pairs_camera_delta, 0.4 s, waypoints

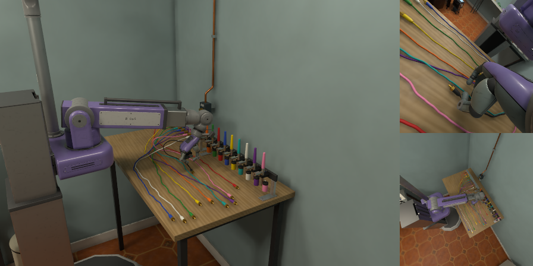R -43 144 1535, 12 90 42, -87 30 -38, 6, tips 17 30 104, 18 66 105, 6 36 87, -9 31 78, -18 32 70. Base. Camera 742, 0 -93 -36

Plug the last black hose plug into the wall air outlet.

position x=+2 y=+16 z=+0 rotation rx=-1.0 ry=+0.5 rz=+1.5 grip=-1 thumb thumb_x=+0 thumb_y=+0 thumb_z=+0 index index_x=-1 index_y=+0 index_z=+0 middle middle_x=+0 middle_y=+0 middle_z=+0 ring ring_x=+0 ring_y=+0 ring_z=+0 little little_x=+1 little_y=+0 little_z=+0 | base forward=+0 left=+0 turn_left=+0.0
